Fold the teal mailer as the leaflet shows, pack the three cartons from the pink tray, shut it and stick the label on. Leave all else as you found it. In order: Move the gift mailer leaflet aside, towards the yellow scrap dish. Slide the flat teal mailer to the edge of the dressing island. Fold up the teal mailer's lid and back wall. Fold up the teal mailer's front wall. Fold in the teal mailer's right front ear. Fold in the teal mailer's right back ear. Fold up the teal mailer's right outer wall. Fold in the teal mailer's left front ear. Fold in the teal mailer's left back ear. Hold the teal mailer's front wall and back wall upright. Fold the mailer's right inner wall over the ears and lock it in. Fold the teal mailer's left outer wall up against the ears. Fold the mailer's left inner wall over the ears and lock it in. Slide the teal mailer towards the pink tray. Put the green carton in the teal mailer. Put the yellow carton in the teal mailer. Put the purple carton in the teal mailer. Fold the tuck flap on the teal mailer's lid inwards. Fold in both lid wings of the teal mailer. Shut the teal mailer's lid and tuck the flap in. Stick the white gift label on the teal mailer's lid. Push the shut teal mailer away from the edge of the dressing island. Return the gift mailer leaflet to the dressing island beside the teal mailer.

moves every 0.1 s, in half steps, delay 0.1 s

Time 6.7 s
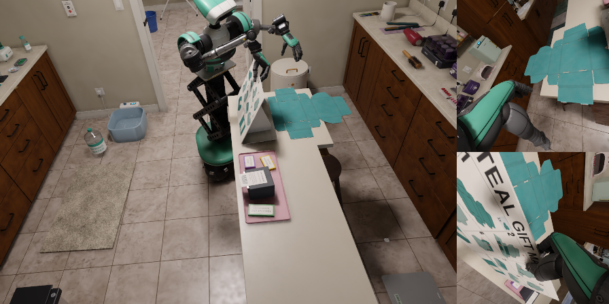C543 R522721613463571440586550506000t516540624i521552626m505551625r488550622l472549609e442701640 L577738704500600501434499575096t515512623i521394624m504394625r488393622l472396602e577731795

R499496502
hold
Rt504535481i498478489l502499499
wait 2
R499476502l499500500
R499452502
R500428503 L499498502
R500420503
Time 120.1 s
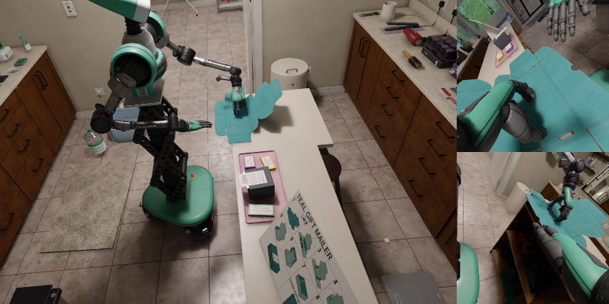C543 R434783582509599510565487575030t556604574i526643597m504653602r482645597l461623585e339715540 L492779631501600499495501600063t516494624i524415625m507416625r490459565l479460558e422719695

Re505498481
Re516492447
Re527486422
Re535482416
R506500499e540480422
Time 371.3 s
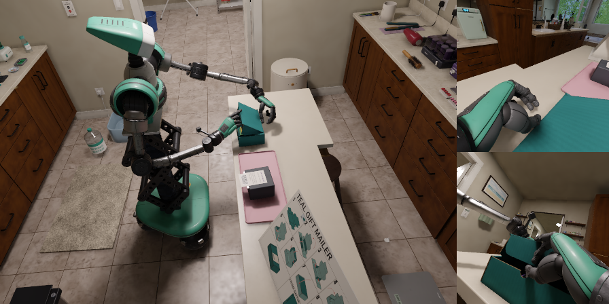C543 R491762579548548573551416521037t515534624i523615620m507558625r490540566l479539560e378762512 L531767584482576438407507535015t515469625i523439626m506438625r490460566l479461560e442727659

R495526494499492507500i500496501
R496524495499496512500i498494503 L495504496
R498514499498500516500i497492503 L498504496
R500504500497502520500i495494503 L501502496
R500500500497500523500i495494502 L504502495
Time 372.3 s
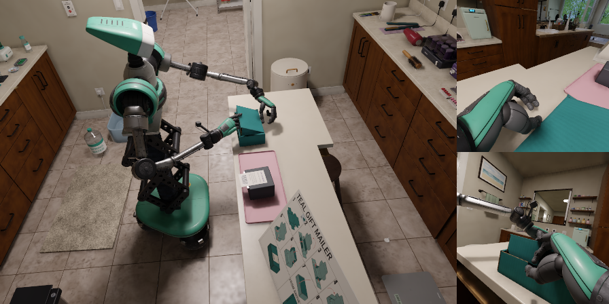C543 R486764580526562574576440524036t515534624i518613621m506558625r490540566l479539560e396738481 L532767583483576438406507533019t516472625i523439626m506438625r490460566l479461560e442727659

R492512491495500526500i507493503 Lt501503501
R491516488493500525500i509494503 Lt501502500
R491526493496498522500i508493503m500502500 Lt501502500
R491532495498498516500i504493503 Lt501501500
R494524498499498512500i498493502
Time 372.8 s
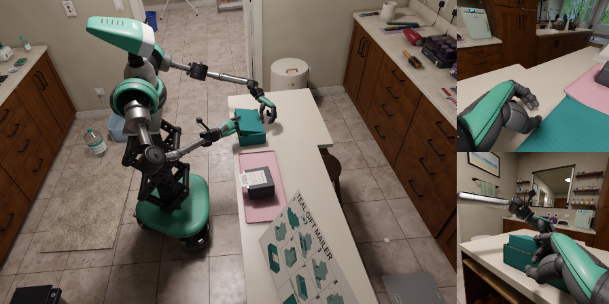C543 R483769578517568572585453524036t515534624i529613621m507557625r490540566l479539560e407721474 L532767584483576437406507533017t515471625i523439626m506438625r490460566l479461560e442727659

Ri491494503 Lt501501500
R499502502499498502500i490495502
Ri491494502 Lt501500500
Ri491495501 L500500500t500500501
R500494500499498502500i493500499 Lt499500500
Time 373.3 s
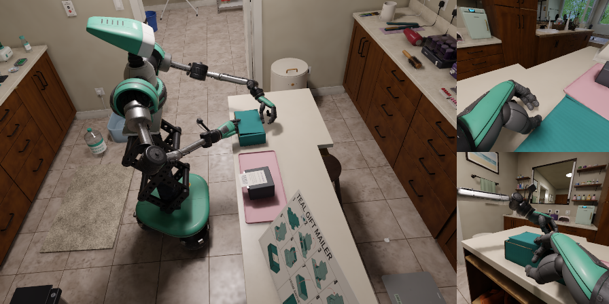C543 R483770578515568571585455525034t515534624i518608623m507559625r490540566l479539560e408720474 L532767583483576437406507534016t516470625i523439626m506438625r490460566l479461560e442727659

R502468501498494503500i496502499
R506444502496486505500i502502499 Lt499499500
R516440505494476505500i505504499 Lt500498500
R526450505491470505500i505502499
R536454505491468505500
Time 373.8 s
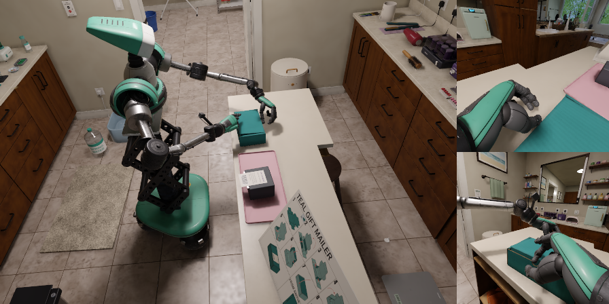C543 R487758579500572569581460542036t515534624i521611622m506559625r490540566l479539560e416708473 L532767583483576437406507533015t515468625i523439626m506438625r490460566l479461560e442727659

R544462506491470505500
R558482507495480504500i501503499
R562506508e541526532
R544538506500498500500e525544527 L500500500
R520552503e511542519
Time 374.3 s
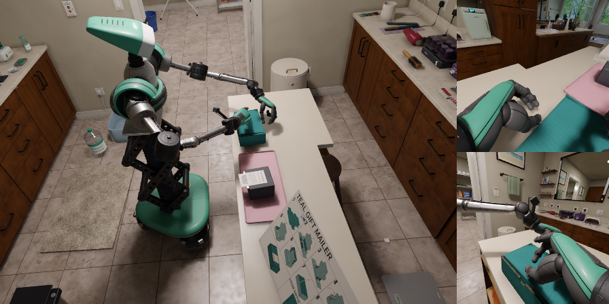C543 R498758580490574566576463553037t515534624i522613621m507560625r490540566l479539560e426710480 L532767583483576437406507533014t515468625i523439626m506438625r490460566l479461560e442727659

R507542501e501532511
R503520500e498518506
Re496512502
Rt498498501
hold
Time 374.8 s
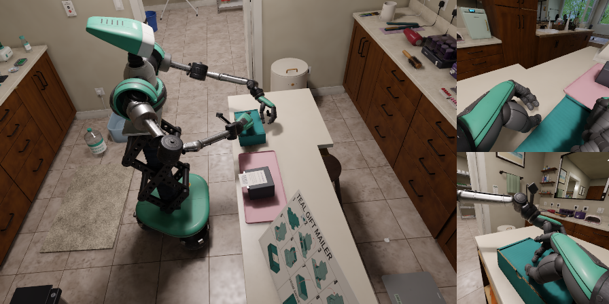C543 R499763580490574566576463553035t517536624i522613621m507560625r490540566l479539560e426715482 L532767583483576437406507533014t515468625i523439626m506438625r490460566l479461560e442727659

R500502500
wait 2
R499504502
R499506502
R500508500
hold
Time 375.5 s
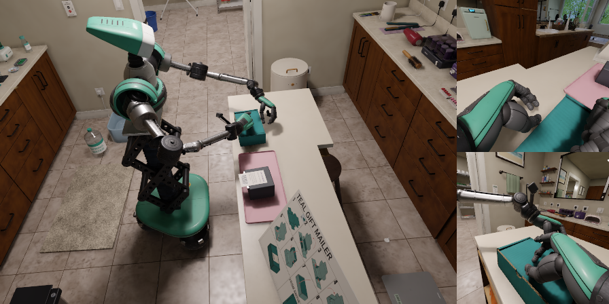C543 R499764580490574566576463553035t517537624i522613621m507560625r490540566l479539560e426715482 L532767583483576437406507533014t515468625i523439626m506438625r490460566l479461560e442727659

R499506502
hold
hold
R489466494t497486501i502489504m500510500 L505458509i500499500
R478428483i502483504 L506420522
R472410458i501484503 L493404545
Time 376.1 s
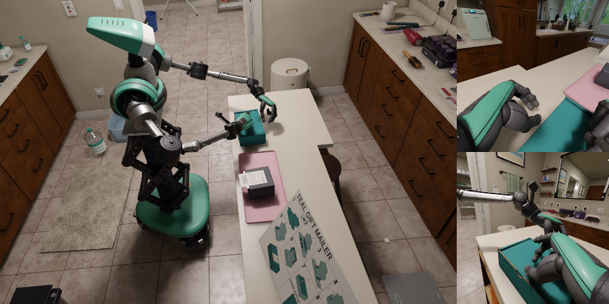C543 R497757578490574566576463553043t515527625i523602625m507567625r490540566l479539560e424711479 L533759585483576437406507533015t515468625i523438626m506438625r490460566l479461560e443725662

R471422439i500489500 L475418564
R479430436498504496500i500491499 L463432577503504500500e478484587
R491434447495510491500i500489500 L456444582505508496500
R509448472491518485500i500488500 L451460586511512493500
R523462493489524481500i500488500 L448470586515516491500
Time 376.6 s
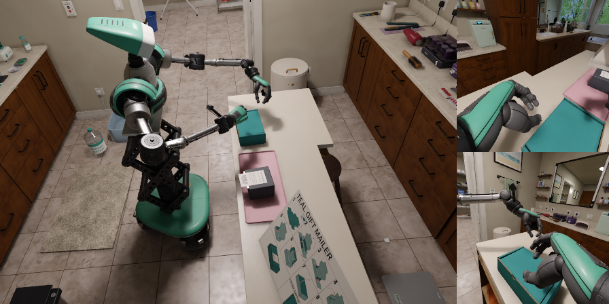C543 R495739565503578563578459547037t515523625i523581626m507570625r490540566l479539560e412701471 L522743606484581443408509539015t515468625i523438626m506438625r490460566l479461560e436721682

R526474505489522481500i500488500e506468499 L453480577515518491500
R522478507491518485500t500503499i500499500m500499500e509472502 L459484562512516494500
R521480506493516487500t500500499i500501500m500501500 L463488555512514494500
R518482506493514487500i500496500 L465484554512512494500
R519482505492516484500t500506499i500494499m500497499r500500499l500500499 L463486557512512494500
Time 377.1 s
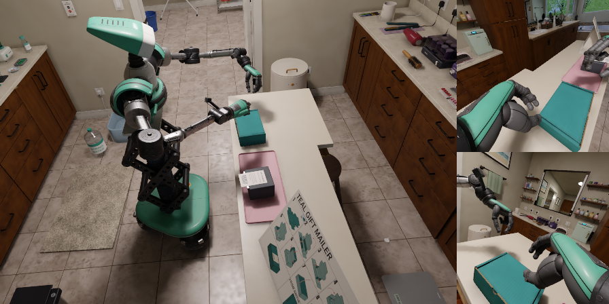C543 R501735566521581556579453539034t515524624i523576626m507570625r490540566l479539560e413696471 L513739621483587454414510549015t515468625i523438626m506438625r490460566l479461560e428719695

R521480506492518484500t501516497i500490499m499492498r500500497l500500497 L462484559511514493500
R527478508491520483500t502522494i499490498m499489497l501500497 L456482567512516491500
R531476509490524480500t500493501i500500501m500503501r500500501l500500501 L449480579516516489500e455474548
R534472509490526477500t499486503l500500502 L442478587519518489500
R534470509488528476500i501505501 L441476589519518489500
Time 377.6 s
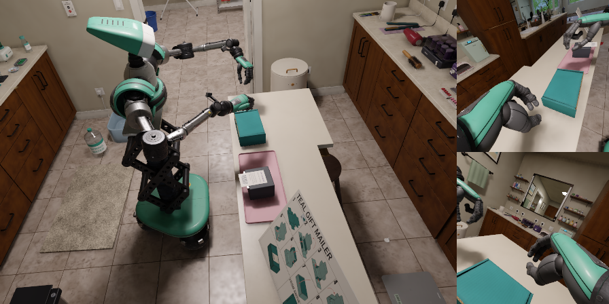C543 R509729568543580543577443529023t515530623i523568625m506567625r490540565l479539559e417700473 L501734640486593467422510561015t515468625i523438626m506438625r490460566l479461560e417714707

R534472511487528477500 L441478589517520491500
R534472511487526477500 L441476589517520491500
R535472510488526476500 L441478589517520491500
R535474510488526476500 L441478589519518489500
R524482508491520483500 L441478589519518489500
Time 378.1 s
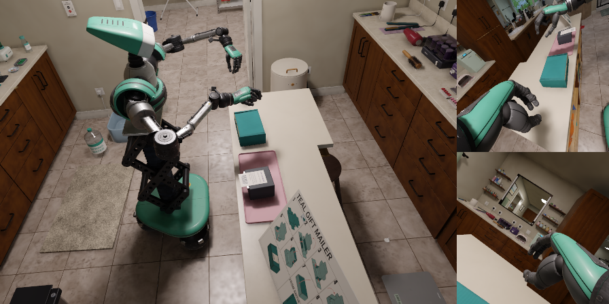C543 R520721570568571520569429518031t515524624i524570625m506569625r490540566l479539560e428705480 L485729666493599486435506576015t515468625i523438626m506438625r490460566l479461560e400706717

L441476589519520489500
L441478589517520491500
L442478587517518491500
L458484564513512493500
L479492530
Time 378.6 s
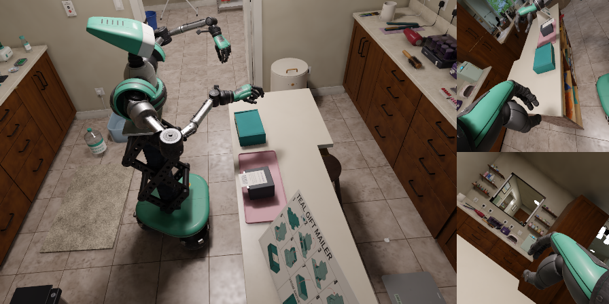C543 R520720570569570517568428517031t515524624i524570625m506569625r490540566l479539560e430706482 L473724686500600500446501584015t515468625i523438626m506438625r490460566l479461560e383695722

hold
hold
hold
hold
L500498500500502500500
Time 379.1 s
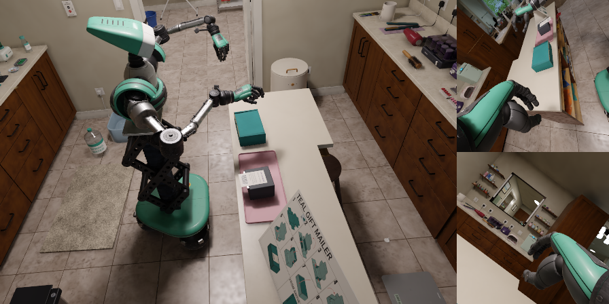C543 R520721570569570517568428517031t515524624i524570625m506569625r490540566l479539560e430706482 L472724686500600500447500585015t515468625i523438626m506438625r490460566l479461560e382695722

R497498500
L500500500
R500498500
hold
hold
B500498500
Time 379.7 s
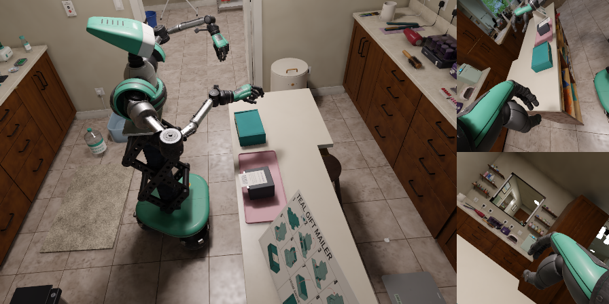C543 R520720570569570517568428517031t515524624i524570625m506569625r490540566l479539560e430706482 L472724686500600500447500585015t515468625i523438626m506438625r490460566l479461560e383695722

B499490499
B498477498
B497464496
B497457496
B497457496
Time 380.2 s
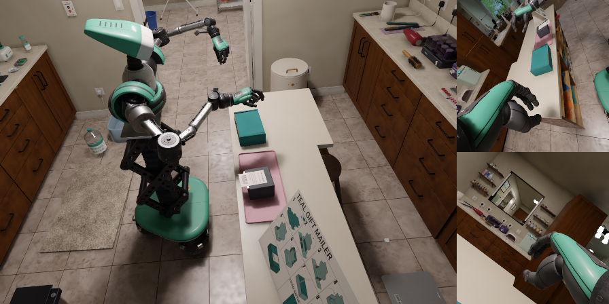C543 R520720552570570517568428517031t515524624i524570625m506569625r490540566l479539560e428706468 L473724670500600500448500586015t515468625i523438626m506438625r490460566l479461560e384695709

B497464496
B498476497
hold
hold
hold
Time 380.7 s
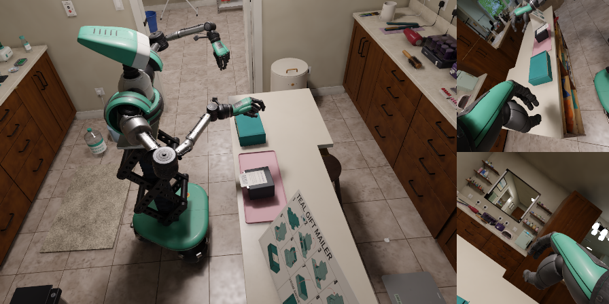C543 R519720544570570516568428516031t515524624i524570625m506569625r490540566l479539560e427706457 L474724661500600500449500586015t515468625i523438626m506438625r490460566l479461560e385695698

hold
hold
hold
hold
hold
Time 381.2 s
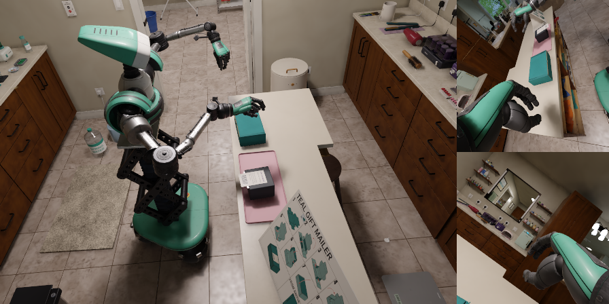C543 R519720543570570516568428516031t515524624i524570625m506569625r490540566l479539560e427706457 L474724661500600500449500586015t515468625i523438626m506438625r490460566l479461560e385695698

hold
hold
R479516461501502496500
R461534424502502491500
R448544404502504491500
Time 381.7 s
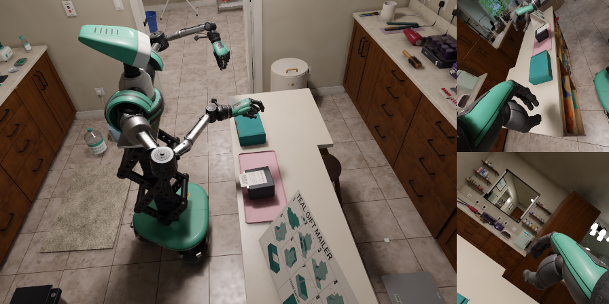C543 R515725534572567516565426515031t515524624i524570625m506569625r490540566l479539560e420706452 L474724661500600500449500586015t515468625i523438626m506438625r490460566l479461560e385695698

R447542405502504491500
R450544408503504490500
R452546409503502490500
R450546408502502491500
R451544406502504491500
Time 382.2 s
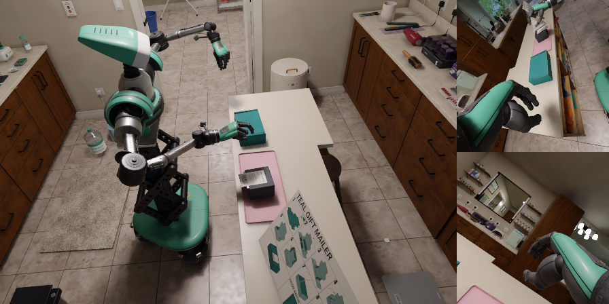C543 R502735510579560514559420512031t515524624i524570625m506569625r490540566l479539560e396699443 L474724661500600500449500586015t515468625i523438626m506438625r490460566l479461560e385695698

R451544406502504491500
R451546406502502491500
R451546406502502491500
R451546406503504490500e464476500
R451544406503504490500e467482500
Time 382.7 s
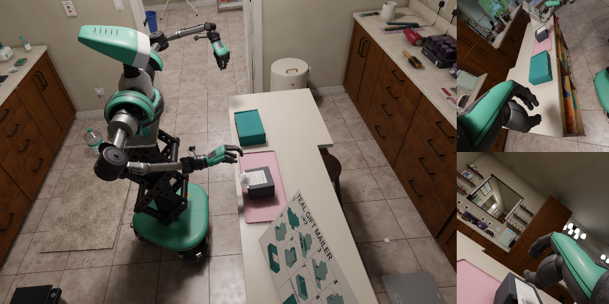C543 R490745489583554513553416509031t515524624i524570625m506569625r490540566l479539560e383689442 L474724661500600500449500586015t515468625i523438626m506438625r490460566l479461560e385695698

R454540413502504491500
R470526444501502496500
R489512479
hold
hold
